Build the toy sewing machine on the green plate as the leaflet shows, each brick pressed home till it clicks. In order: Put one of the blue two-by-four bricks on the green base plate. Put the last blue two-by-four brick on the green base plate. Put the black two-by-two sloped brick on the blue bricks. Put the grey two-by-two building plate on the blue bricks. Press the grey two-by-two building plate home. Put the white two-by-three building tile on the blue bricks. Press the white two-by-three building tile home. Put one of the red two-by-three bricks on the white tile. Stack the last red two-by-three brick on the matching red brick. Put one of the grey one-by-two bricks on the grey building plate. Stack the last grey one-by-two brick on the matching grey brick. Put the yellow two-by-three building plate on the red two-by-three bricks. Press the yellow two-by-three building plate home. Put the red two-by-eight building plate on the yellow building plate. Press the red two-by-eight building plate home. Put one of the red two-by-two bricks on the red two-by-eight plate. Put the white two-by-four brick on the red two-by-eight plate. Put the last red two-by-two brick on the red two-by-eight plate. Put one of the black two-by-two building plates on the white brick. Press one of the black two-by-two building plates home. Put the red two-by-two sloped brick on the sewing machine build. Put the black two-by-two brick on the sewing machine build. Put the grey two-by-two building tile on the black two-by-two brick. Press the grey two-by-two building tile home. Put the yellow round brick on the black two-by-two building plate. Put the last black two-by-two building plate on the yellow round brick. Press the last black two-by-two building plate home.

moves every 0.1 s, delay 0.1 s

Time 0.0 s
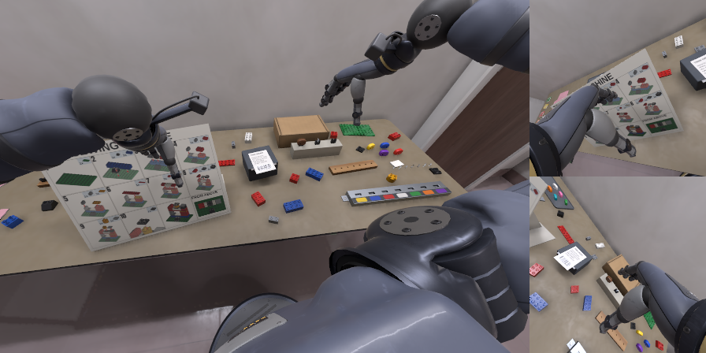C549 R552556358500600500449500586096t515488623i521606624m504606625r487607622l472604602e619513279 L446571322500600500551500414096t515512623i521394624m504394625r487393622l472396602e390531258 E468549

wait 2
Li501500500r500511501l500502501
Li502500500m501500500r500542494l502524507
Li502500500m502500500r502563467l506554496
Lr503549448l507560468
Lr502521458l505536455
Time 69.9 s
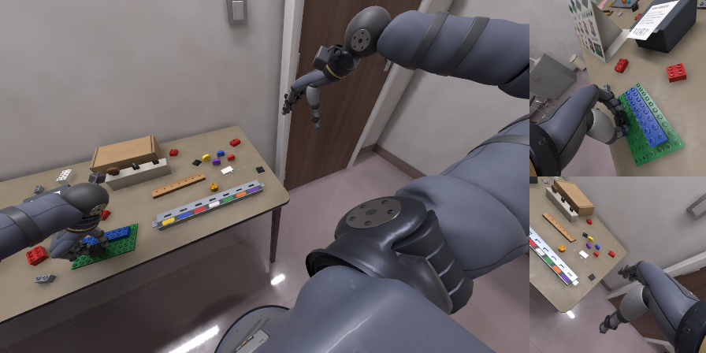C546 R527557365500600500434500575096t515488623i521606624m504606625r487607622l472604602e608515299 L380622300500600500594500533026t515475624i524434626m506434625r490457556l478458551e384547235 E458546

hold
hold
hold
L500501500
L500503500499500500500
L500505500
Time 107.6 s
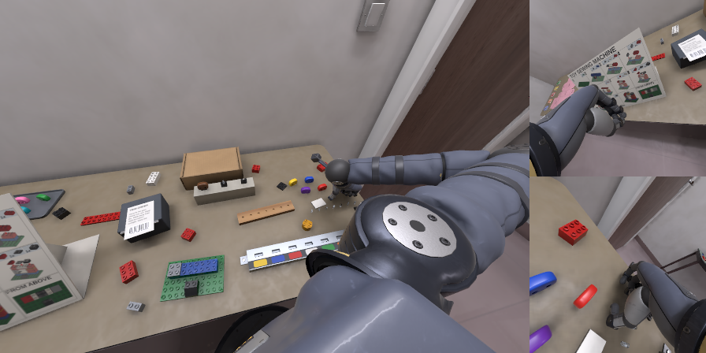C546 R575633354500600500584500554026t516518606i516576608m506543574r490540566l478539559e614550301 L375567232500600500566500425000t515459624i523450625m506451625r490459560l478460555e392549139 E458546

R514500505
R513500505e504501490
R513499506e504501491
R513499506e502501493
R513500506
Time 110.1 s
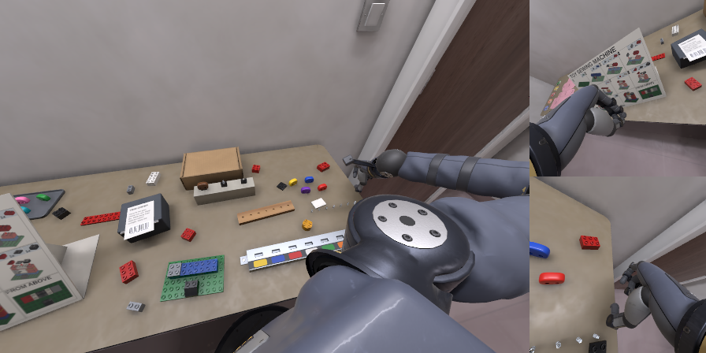C546 R588622359500600500522500598026t516518606i516576608m506543574r490540566l478539559e621539273 L375567232500600500566500425000t515459624i523450625m506451625r490459560l478460555e392549139 E458546

R497497498500482500500
R497497498500481500500
R496497498500481500500
R496498497500482500500
R496498497500483501500
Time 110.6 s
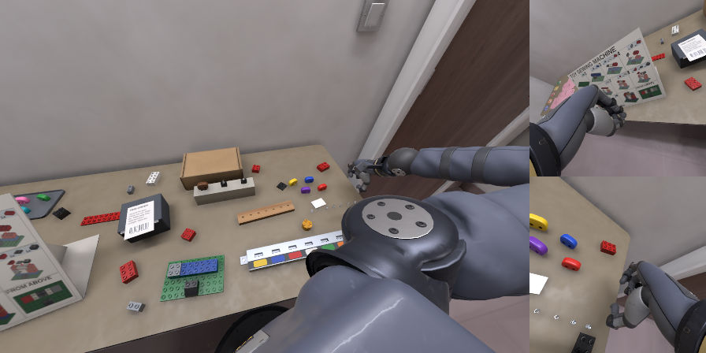C546 R586620358500600500487500599026t516518606i516576608m506543574r490540566l478539559e619528274 L375567232500600500566500425000t515459624i523450625m506451625r490459560l478460555e392549139 E458546

R496499497500484501500e481462527
R497502499500487500500
R497506500500490500500e473470540
R498507499500493500500e479481532
Re491493514
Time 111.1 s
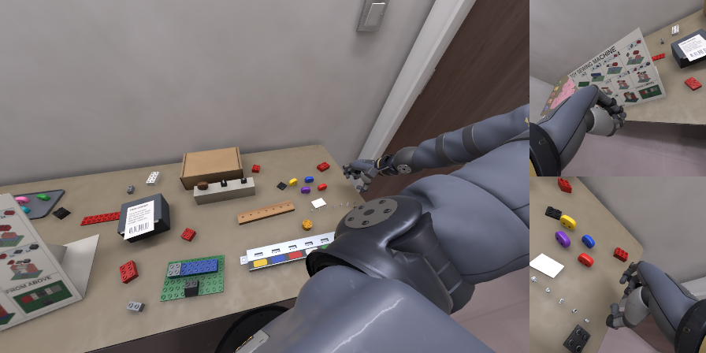C546 R585621357500600500463500593026t516518606i516576608m506543574r490540566l478539559e608509290 L375567232500600500566500425000t515459624i523450625m506451625r490459560l478460555e392549139 E458546

hold
R501500499
hold
hold
R496487498
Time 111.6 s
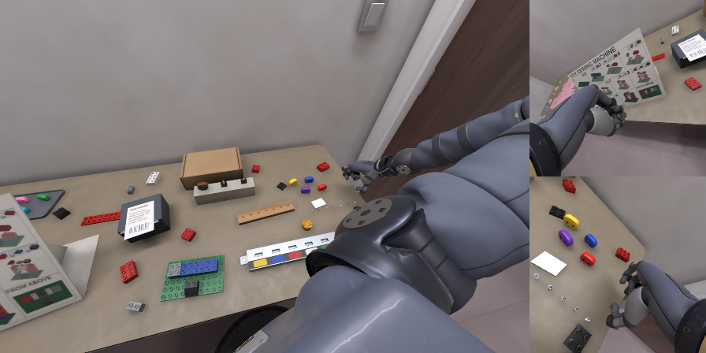C546 R584622357500600500461500592026t516518606i516576608m506543574r490540566l478539559e606508294 L375567232500600500566500425000t515459624i523450625m506451625r490459560l478460555e392549139 E458546

R491476495
R484478492
R478485490e520513464
R476489489e529528458
R472493486
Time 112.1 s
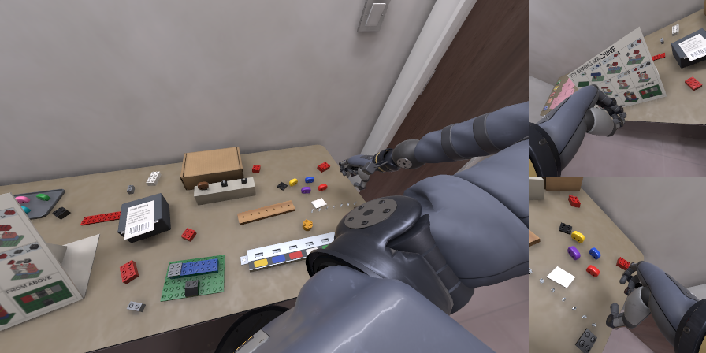C546 R577612354500600500461500592026t516518606i516576608m506543574r490540566l478539559e607504285 L376567232500600500566500425000t515459624i523450625m506451625r490459560l478460555e392549139 E458546

R464497483
R458502481
R458507481
R466513484
R475520488
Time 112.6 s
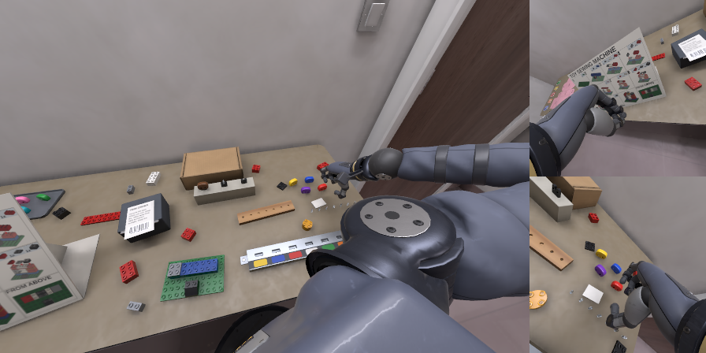C546 R556613344500600500461500592026t516518606i516576608m506543574r490540566l478539559e618525274 L375567232500600500566500425000t515459624i523450625m506451625r490459560l478460555e392549139 E458546

R484521493
R492517497
R498511499
hold
hold
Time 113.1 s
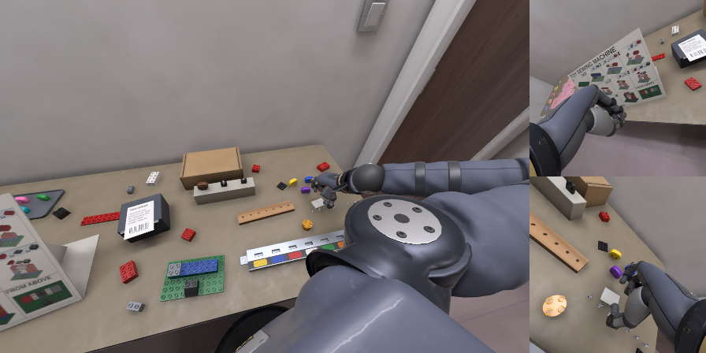C546 R550622342500600500461500592026t516518606i516576608m506543574r490540566l478539559e620536280 L375567232500600500566500425000t515459624i523450625m506451625r490459560l478460555e392549139 E458546

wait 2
R500511500
R500521501
R500523501
R500520501
R500515500
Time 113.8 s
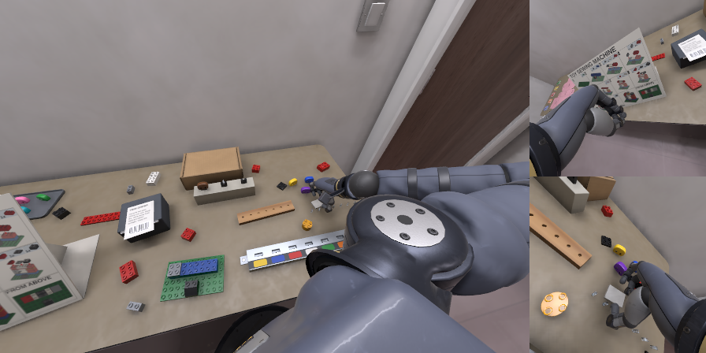C546 R551629342500600500461500592026t516518606i516576608m506543574r490540566l478539559e620540283 L375567232500600500566500425000t515459624i523450625m506451625r490459560l478460555e392549139 E458546

R500509500
R500506500e502507498
R500504500e500507499
Re499502501
hold
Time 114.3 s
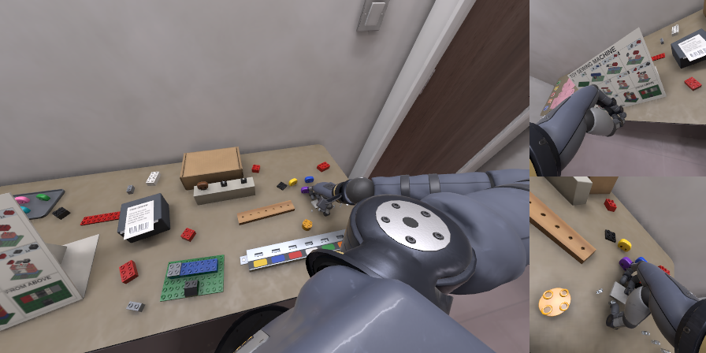C546 R550634342500600500461500592026t516518606i516575607m506543574r490540566l478539559e620545284 L375567232500600500566500425000t515459624i523450625m506451625r490459560l478460555e392549139 E458546

hold
Rt501505500i501495500
hold
R500500500i500495500
Ri500495500
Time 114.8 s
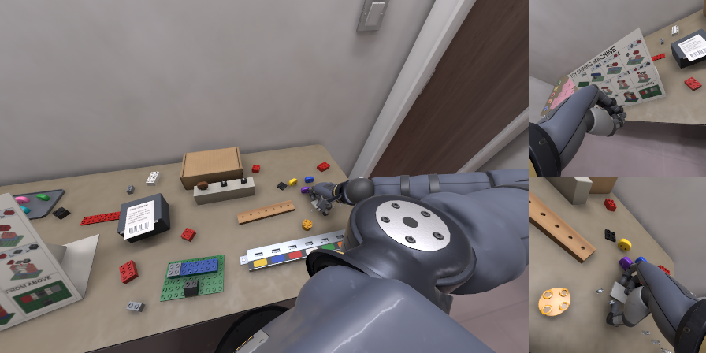C546 R551634342500600500461500592020t517522606i517571607m506543574r490540566l478539559e620544284 L375566232500600500566500425000t515459624i523450625m506451625r490459560l478460555e392549139 E458546

Rt500501500
Rt500502500i501496500
Rt500504500i500496500
Rt500501500i500499500
Rt500502499i500498499m500500498r500501498l500500499
Ri500497499m500500497r500500497l501500497
Rt501504499i501495499m500500497
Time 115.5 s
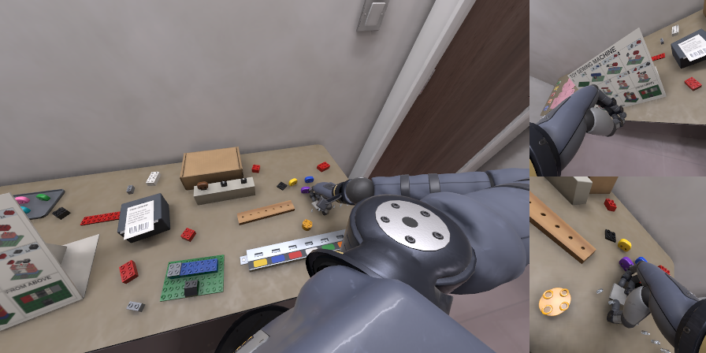C546 R551634342500600500461500592015t517524606i517567608m506543573r490540565l478539559e620544284 L375566232500600500566500425000t515459624i523450625m506451625r490459560l478460555e392549139 E458546

Rm500500497r500500497l501501498
Rt500503499m500500497r500500497l500500498
Rm500500497l500500498
Rm500500497r500501497l500500498
Re502506495
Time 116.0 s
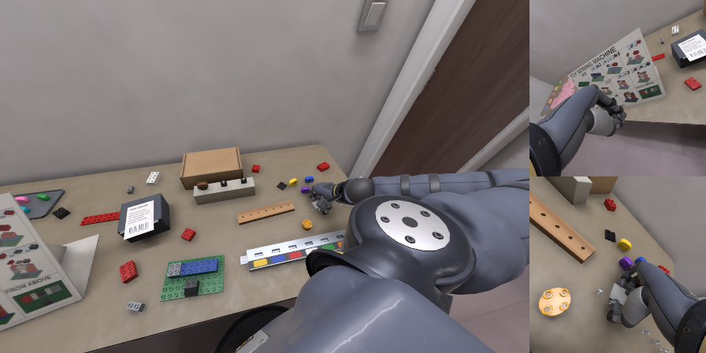C546 R551634342500600500461500592015t517525607i517567608m506544568r490540561l479540555e620544284 L375566232500600500566500425000t515459624i523450625m506451625r490459560l478460555e392549139 E458546

Rm500501497l500501498e503515489
Re503521484
Rr500501499l500501499e502523484
Re501526482
Re501528479
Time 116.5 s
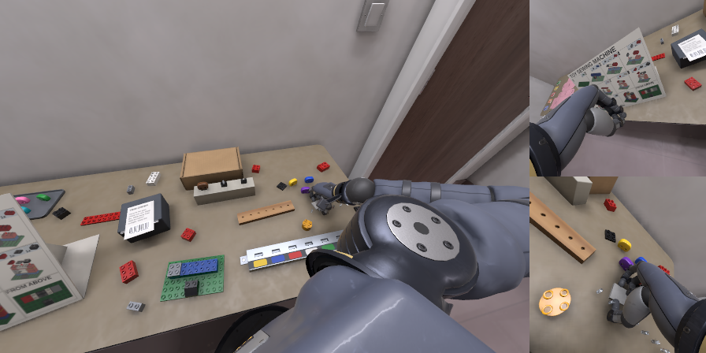C546 R550634342500600500461500592015t517525607i518567608m506545564r490541558l478541552e621552278 L375567232500600500566500425000t515459624i523450625m506451625r490459560l478460555e392549139 E458546

Re498529481
Re497529481
Re496526484
hold
hold
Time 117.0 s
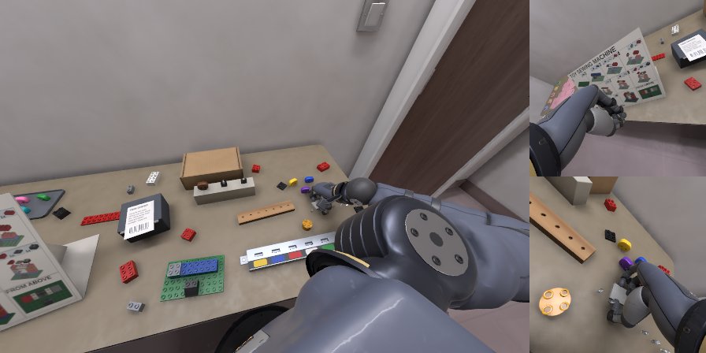C546 R551634342500600500461500592015t517525607i518567608m506545564r490542558l478541552e620567268 L375567232500600500566500425000t515459624i523450625m506451625r490459560l478460555e392549139 E458546

hold
R500490500t500504498i501494497e502489503
R500477500500499500500t500507498i501491496e505475505
R500465500500492500500t500509497i501490495m500500499r500501499e506465503
R500458500500485500500t501510496i502489495l500501499e504460501
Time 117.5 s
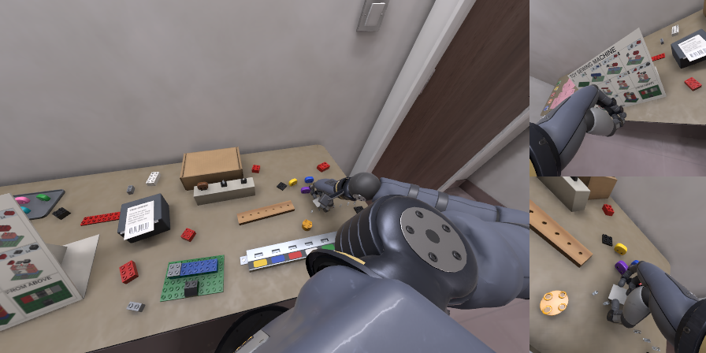C546 R551629342500600500461500592015t517525607i517567608m506545564r490542558l478541552e620563269 L375567232500600500566500425000t515459624i523450625m506451625r490459560l478460555e392549139 E458546

R500455500500482500500r500501498e503462498
R500455501500482500500e501470496 Le500500500
R500455501500482500500e500480495 Le500500500
R500455500500481501500e500491497 Le499500500
R497455499500481501500e500499503 Le500502500
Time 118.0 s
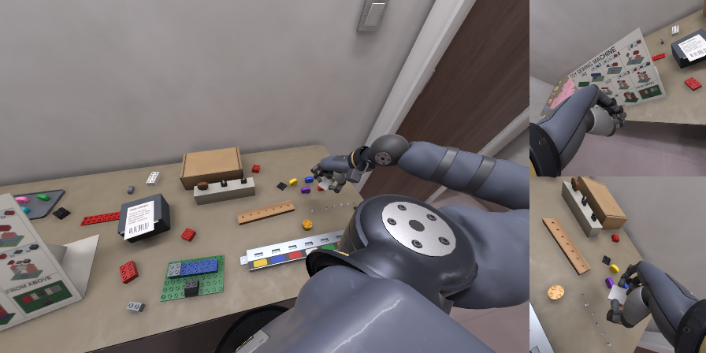C546 R551603342501600500431500573015t518525607i518567608m506545563r490543556l478542551e622546268 L375567232500600500566500425000t515459624i523450625m506451625r490459560l478460555e392549139 E458546

R494456499500481500500e500503510
R487458497499481500500e499505521
R480462496499481500500
R472468494499481500500
R466476492499481500500
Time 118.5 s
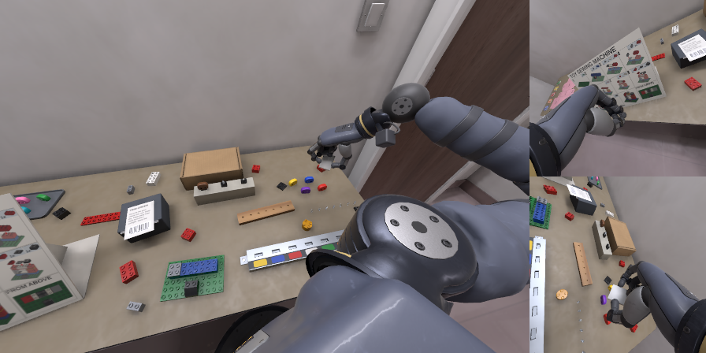C546 R544580341500600501410500544015t518525607i518567608m506545563r490543556l478542551e621546275 L375567232500600500566500425000t515459624i523450625m506451625r490459560l478460555e392550139 E458546

R461484491500482500500
R458491491500482501500
R456497491499482501500
R456499491499482500500
R456500489500481500500
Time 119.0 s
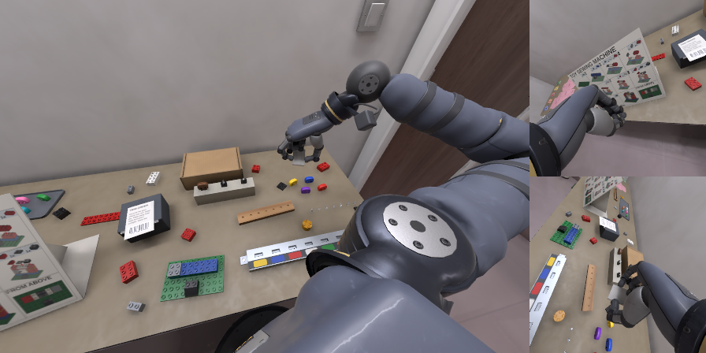C546 R521573336500600500400500510015t518525607i518567608m506545563r490543556l478542551e615546300 L375567232500600500566500425000t515459624i523450625m506451625r490459560l478460555e392550139 E458546

R457500487500481500500
R458500485500482501500
R458500483500482501500
R459500481500482501500
R461500478500481500500
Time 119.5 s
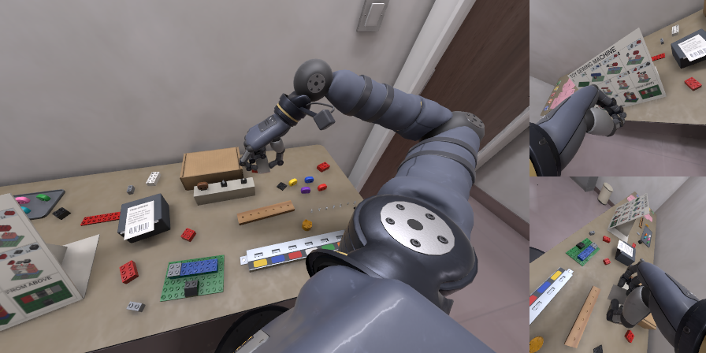C546 R498573328500600500403500474015t518525607i518567608m506545563r490543556l478542551e598547326 L375567232500600500566500425000t515459624i523450625m506451625r490459560l478460555e392550139 E458546

R463500475500481500500e455502532 Le500501500
R464500473500482501500
R466500471500482501500
R468500469500481500500
R468500468500482500500
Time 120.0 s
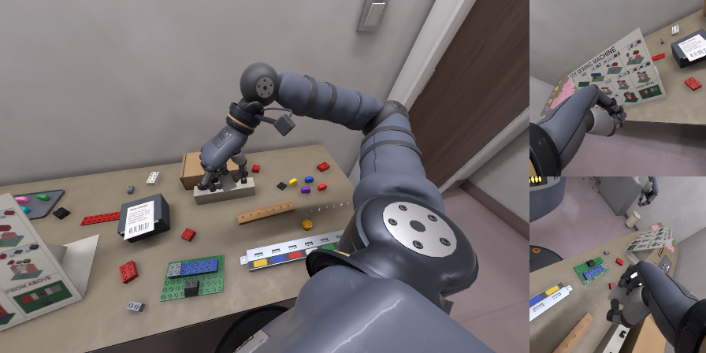C546 R479573316500600500416500445015t518525607i518567608m506545563r490543556l478542551e572549343 L375567232500600500566500425000t515459624i523450625m506451625r490459560l478460555e392550139 E458546

R469501468500482500500e448500514
R470503468500481501500e448499509
R471507468500481501500e448502505
R472515470500482500500e451508502
R475523473499482500500t499510496m500501499e455513498
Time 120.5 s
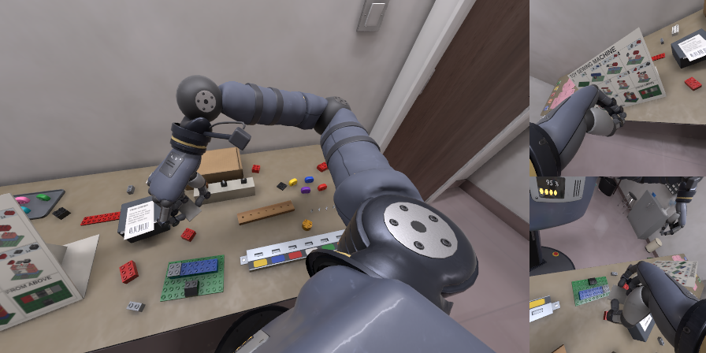C546 R461576297500600501444501417015t518525607i518567608m506545563r490543556l478542551e543549350 L375567232500600500566500425000t515459624i523450625m506451625r490459560l478460555e392550139 E458546

R480532478499482501500
R486538484500482501500
R492541491500481500500
R496543496500481500500
R498545498500482501500e489522494
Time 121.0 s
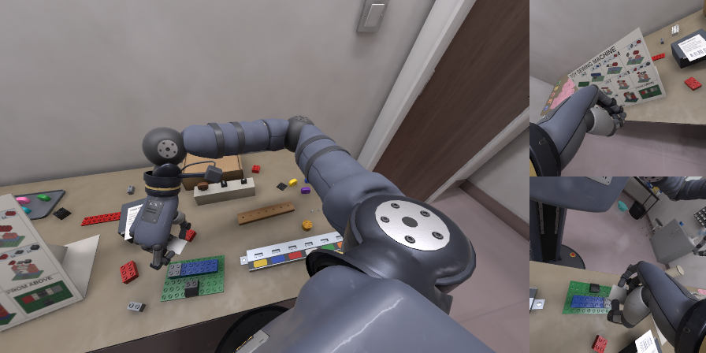C546 R452596287501600500476500403016t517525607i518567608m506546563r490543556l478542551e524560348 L375567232500600500566500425000t515459624i523450625m506451625r490459560l478460555e392550139 E458546

R500545499500482501500
R500543500500482500500
R500540500500484500500
R500532501500489500500
R501522501501495500500
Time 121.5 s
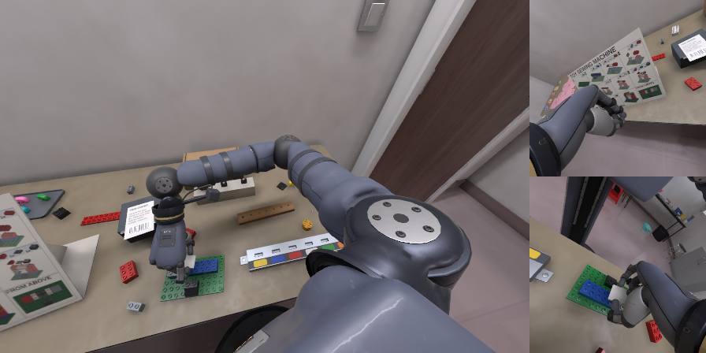C546 R452619287500600500508500400016t517525607i518567608m506546563r490543556l478542551e518572344 L375567232500600500566500425000t515459624i523450625m506451625r490459560l478460555e392550139 E458546

R501511500
hold
hold
hold
hold
R499499500503500497500
